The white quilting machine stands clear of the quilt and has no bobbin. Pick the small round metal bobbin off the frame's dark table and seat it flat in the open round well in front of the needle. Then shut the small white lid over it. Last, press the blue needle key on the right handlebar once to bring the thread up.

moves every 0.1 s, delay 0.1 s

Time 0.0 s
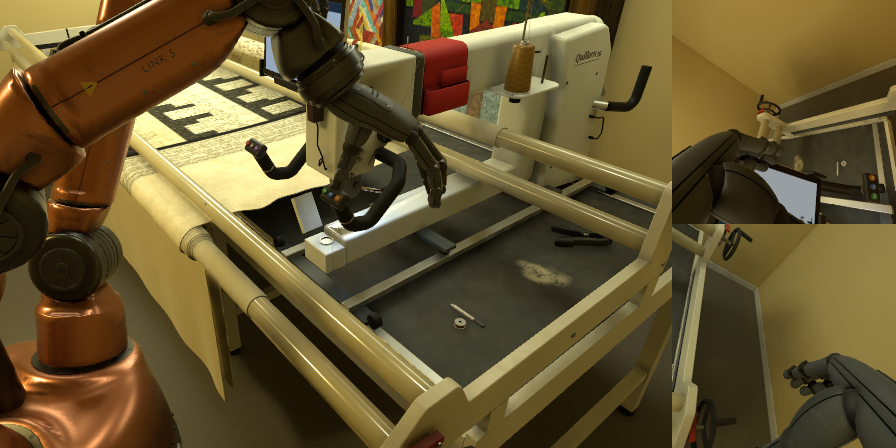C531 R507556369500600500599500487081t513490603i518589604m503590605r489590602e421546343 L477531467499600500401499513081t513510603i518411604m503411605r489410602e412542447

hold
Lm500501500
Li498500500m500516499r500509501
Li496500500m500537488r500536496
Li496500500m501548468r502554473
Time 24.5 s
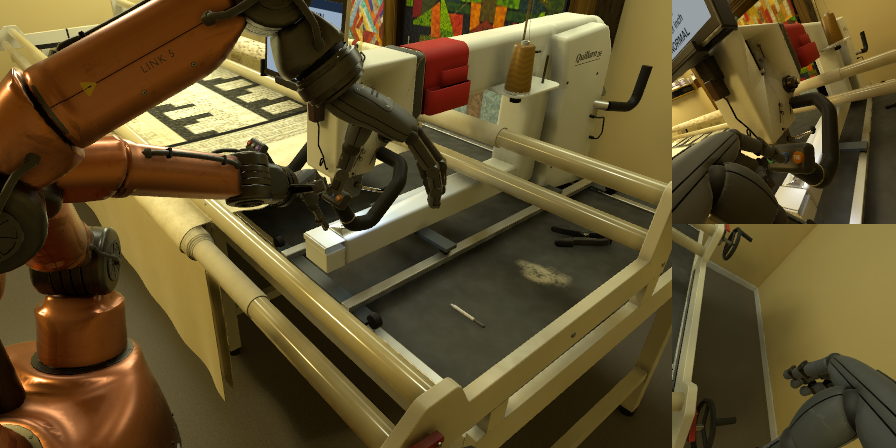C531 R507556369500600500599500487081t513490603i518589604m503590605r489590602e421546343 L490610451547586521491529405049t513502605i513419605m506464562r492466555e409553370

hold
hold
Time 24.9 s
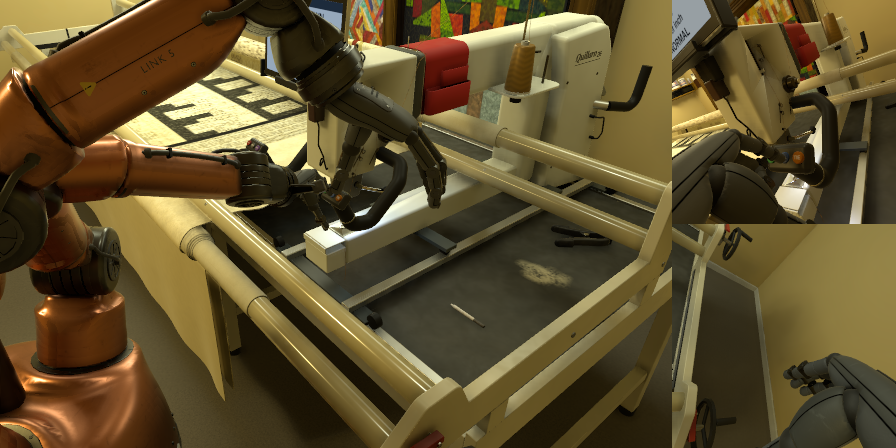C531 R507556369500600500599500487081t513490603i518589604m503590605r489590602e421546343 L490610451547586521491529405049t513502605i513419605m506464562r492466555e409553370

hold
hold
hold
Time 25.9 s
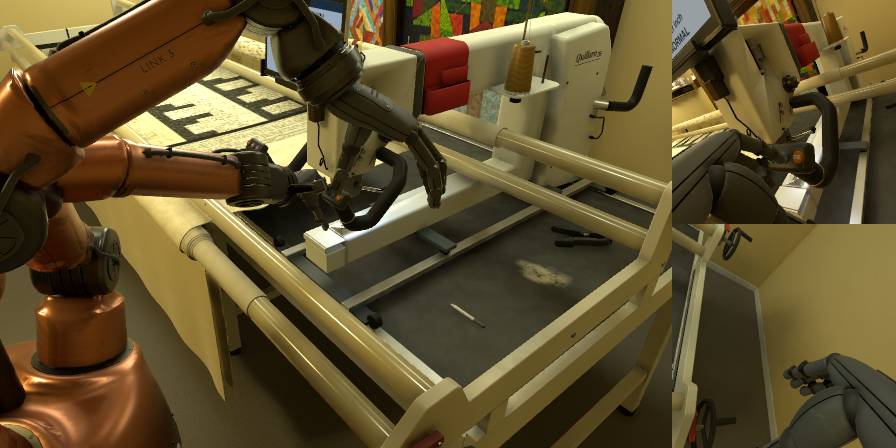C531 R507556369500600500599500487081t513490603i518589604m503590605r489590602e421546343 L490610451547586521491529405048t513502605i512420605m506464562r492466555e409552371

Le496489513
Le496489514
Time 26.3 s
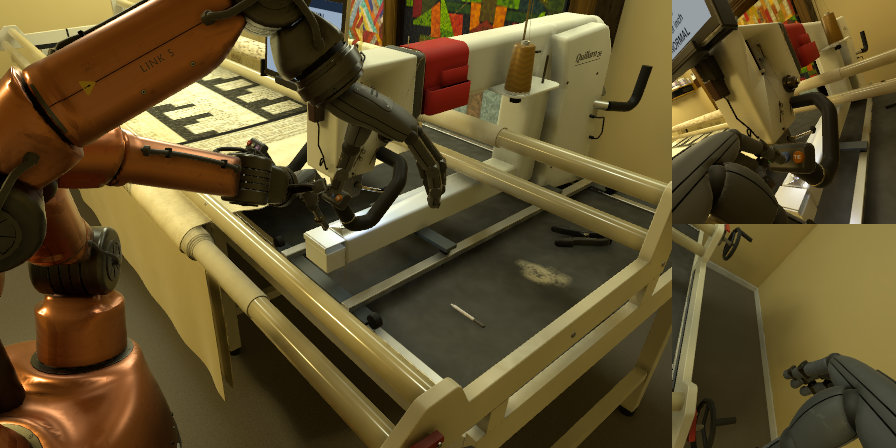C531 R507556369500600500599500487081t513490603i518589604m503590605r489590602e421546343 L490610451547586521491529405048t513502605i512420606m506464562r492466555e407549374

Li500500499e495487521
L500502501e495486524
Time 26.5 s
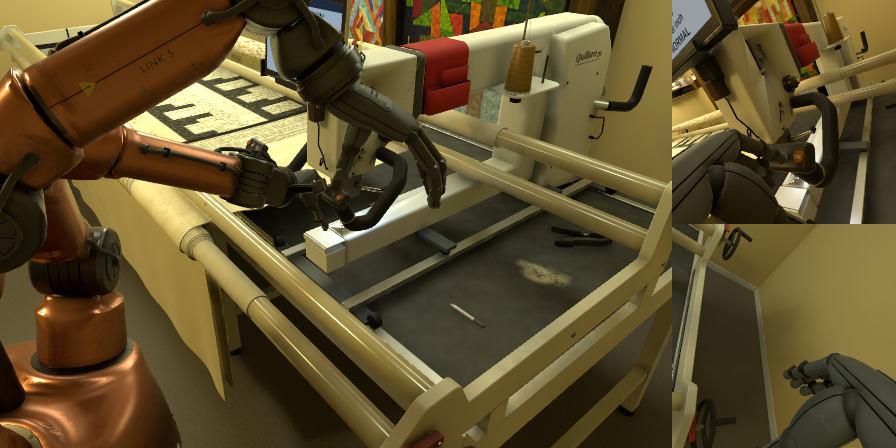C531 R507556369501600500599500487081t513490603i518589604m503590605r489590602e421546343 L490610451547586521491529405048t513502605i513420606m506464562r492466555e406547378

L500502501499500501500e494485529
L498500500e492486528
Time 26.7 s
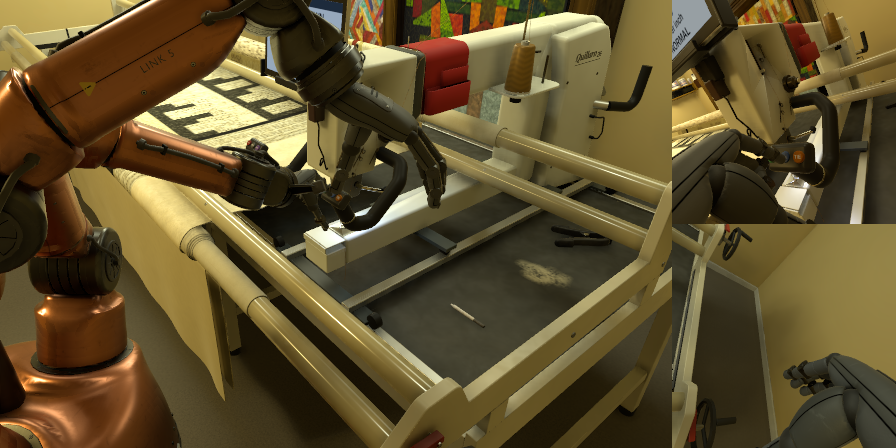C531 R507556369500600500599500487081t513490603i518589604m503590605r489590602e421546343 L490610451547586521491529405048t513502605i513420605m506464562r492466555e405544382

L495495497e488489519
L489489492e479492512
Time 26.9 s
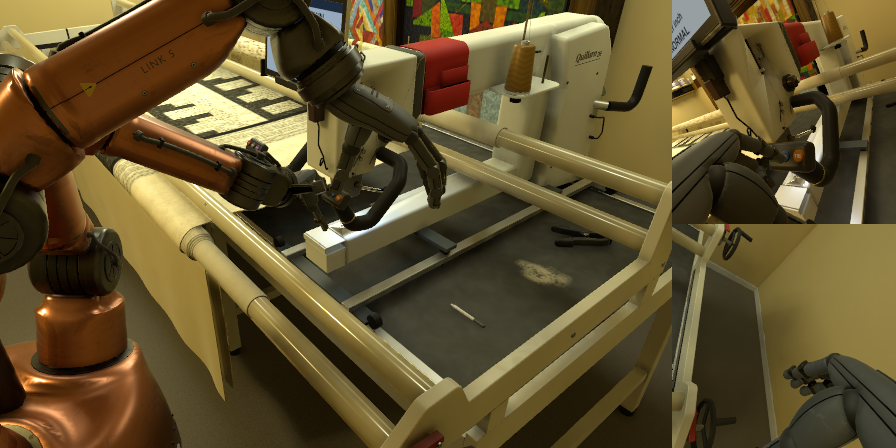C531 R507556369500600500599500487081t513490603i518589604m503590605r489590602e421547343 L489610450547586521490529405048t513502605i513419605m506464562r492466555e403541388

L482481486
L476479482e459493515
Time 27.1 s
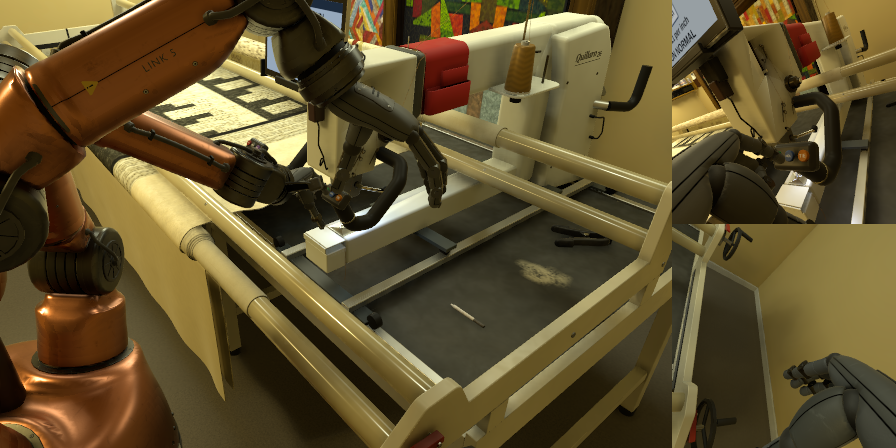C531 R507556369500600500599500487081t513490603i518589604m503590605r489590602e421547343 L486607448547586521490528405048t513502605i513420605m506464562r492466555e395538392

L471481479499500500500e456494519
L474486481e462498514
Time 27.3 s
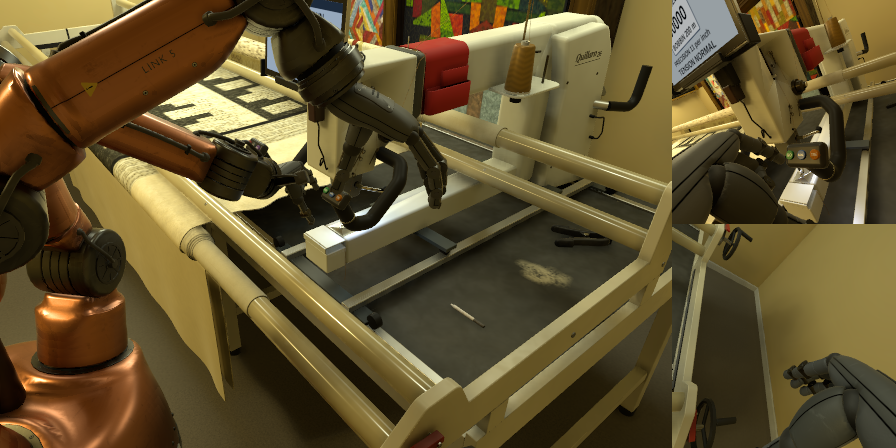C531 R507556369500600500599500487081t513490603i518589604m503590605r489590602e421547343 L482603445547586521490528405048t513502605i512420605m506464562r492466555e390538394

L481491486
L489495491
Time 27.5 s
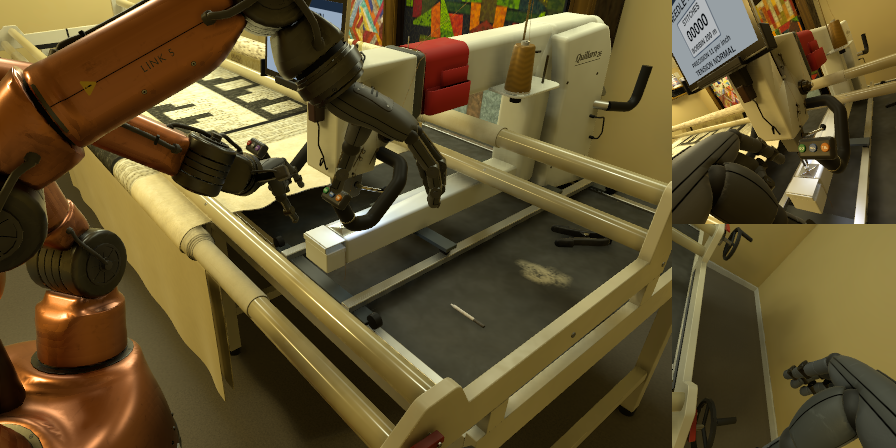C531 R507556369500600500599500487081t513490603i518589604m503590605r489590602e421546343 L476599441547586520490528404048t513502605i512420605m506464562r492466555e381537397

hold
hold
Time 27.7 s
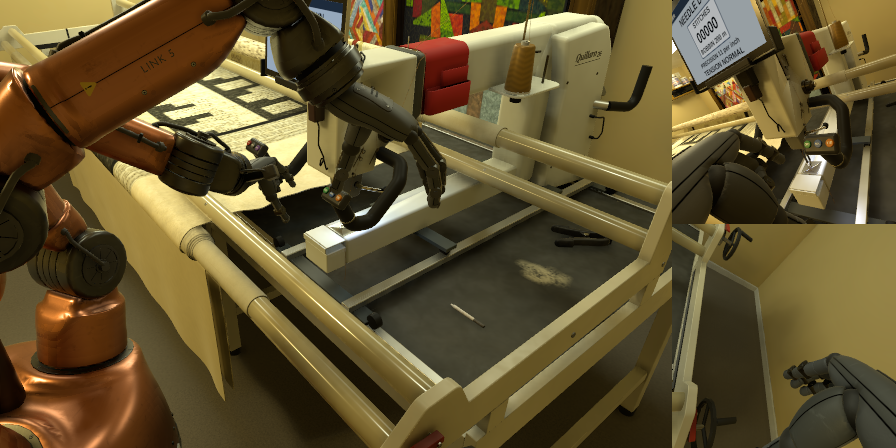C531 R507556369500600500599500487081t513490603i518589604m503590605r489590602e421547343 L474598439547586520490528404048t513502605i512420605m506464562r492466555e378538397

hold
hold
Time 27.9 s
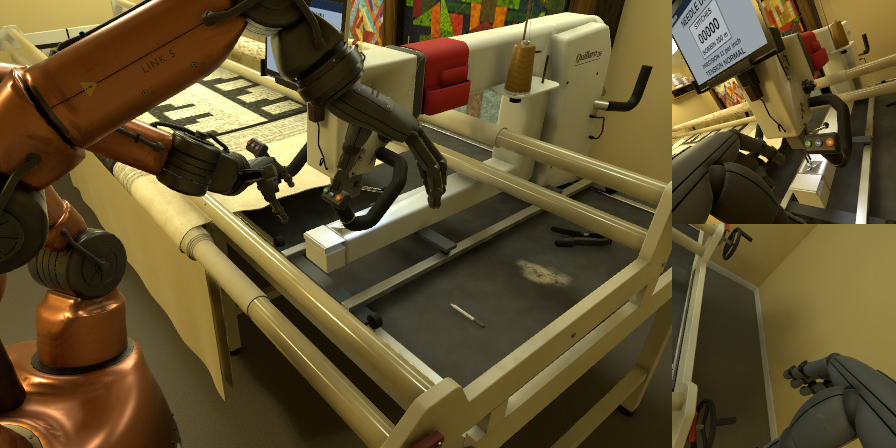C531 R507556369500600500599500487081t513490603i518589604m503590605r489590602e421547343 L473598438547586520490528404048t513502605i512420605m506464562r492466555e377538397

hold
hold
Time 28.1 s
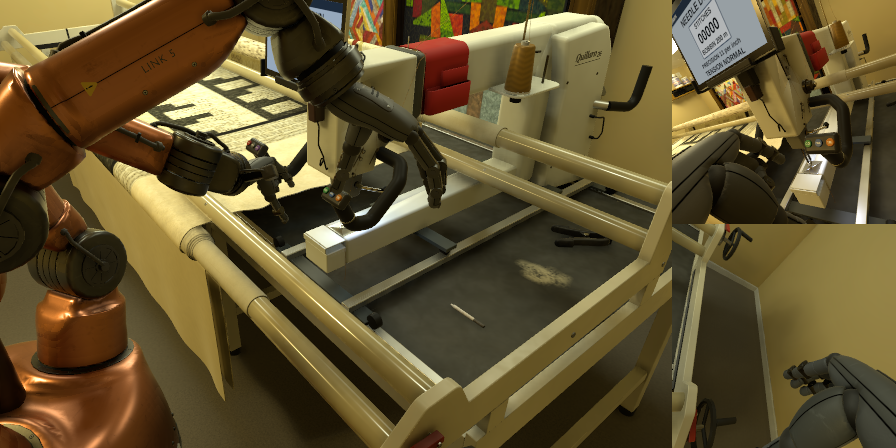C531 R507556369500600500599500487081t513490603i518589604m503590605r489590602e421547343 L474598438547586520490528404048t513502605i512420605m506464562r492466555e377538397

hold
hold
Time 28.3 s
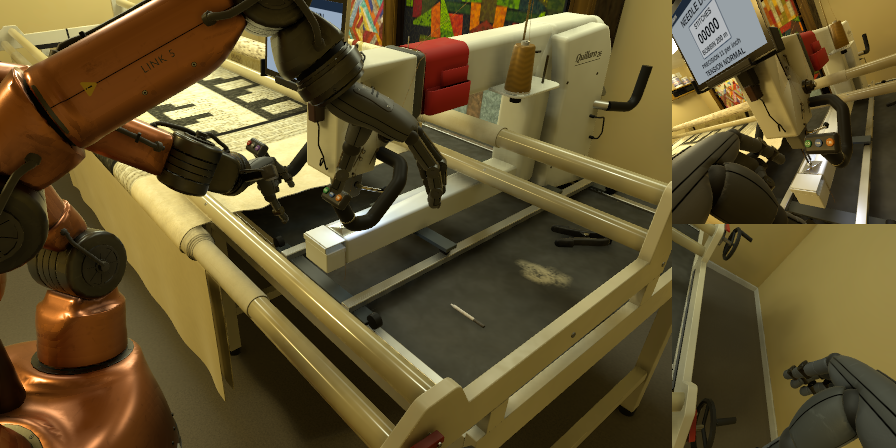C531 R507556369500600500599500487081t513490603i518589604m503590605r489590602e421547343 L474598438547586520490528404048t513502605i512420605m506464562r492466555e377538397

hold
hold
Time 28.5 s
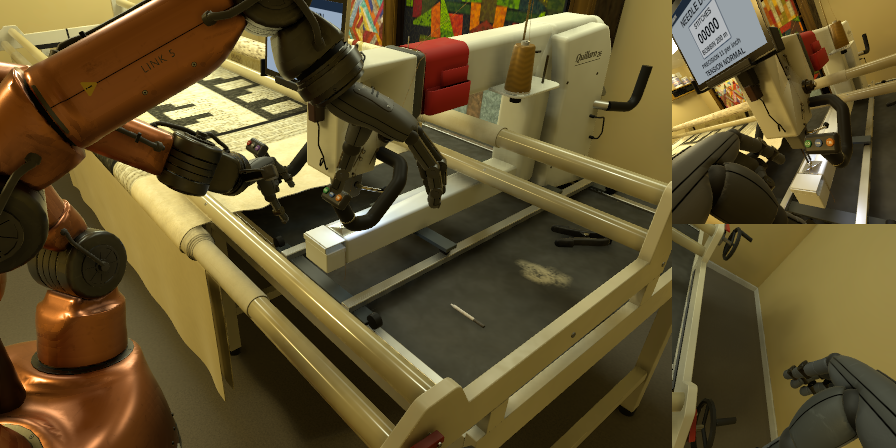C531 R507556369500600500599500487081t513490603i518589604m503590605r489590602e421547343 L474598439547586520490528404048t513502605i512420605m506464562r492466555e377538397

hold
hold
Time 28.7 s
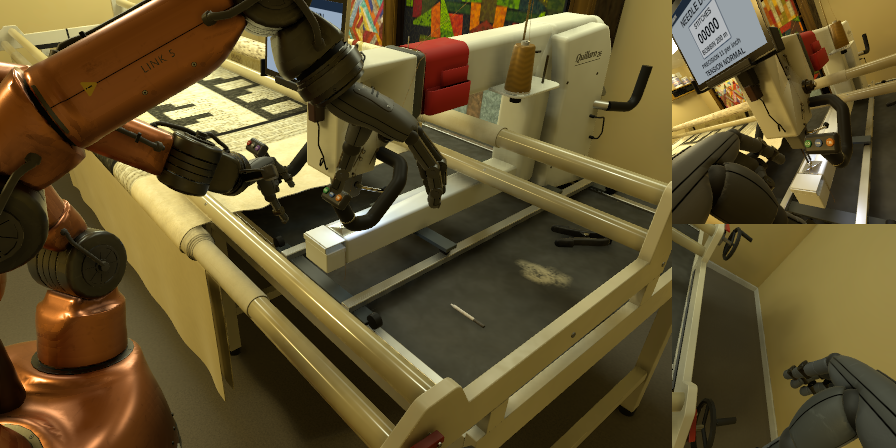C531 R507556369500600500599500487081t513490603i518589604m503590605r489590602e421547343 L474598438547586520490528404048t513502605i512420605m506464562r492466555e377538397

done
